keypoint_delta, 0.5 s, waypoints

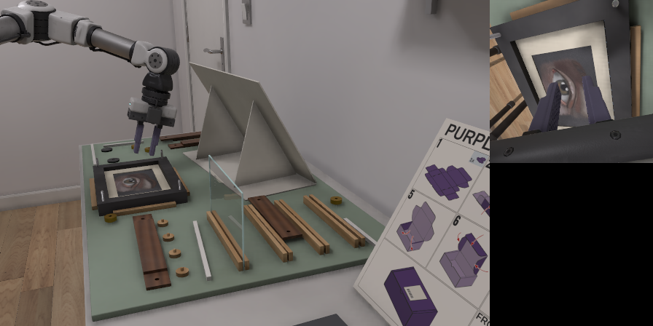R -265 361 1205, -28 96 -9, 91 29 30, 28. Base. Camera 456, -1 32 95, 100 4 0

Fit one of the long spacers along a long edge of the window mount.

R338515637541518515544500515 B500500500
